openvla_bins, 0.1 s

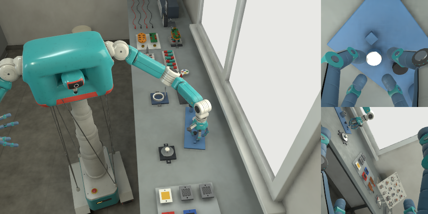R -637 102 1185, 97 -10 22, 24 38 -89, 126, tips 0 -73 123, 72 0 123, 0 72 123, -72 0 123. L 216 158 1570, -1 74 68, -100 -6 5, 40, tips 0 30 123, 23 0 123, 0 -24 123, -23 0 123. Base. Camera 1240, 0 -73 -68

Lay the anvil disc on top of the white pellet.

128 128 128 128 128 128 255 128 128 128 128 128 128 128 128 128 128 128 128 128 131 131 128 128 128 78 128 128 128 128 128 128 128 128 128 128 128 128 128 128 128
